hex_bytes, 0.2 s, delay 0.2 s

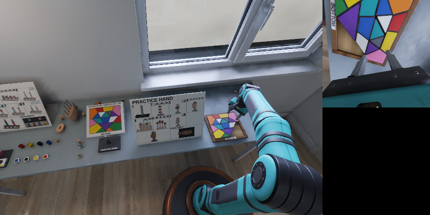R 481 837 532, 0 100 -1, -65 1 76, 55. Camera 898, 1 82 58, 100 -1 0

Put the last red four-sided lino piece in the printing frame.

60F86082F80D7FE57767C
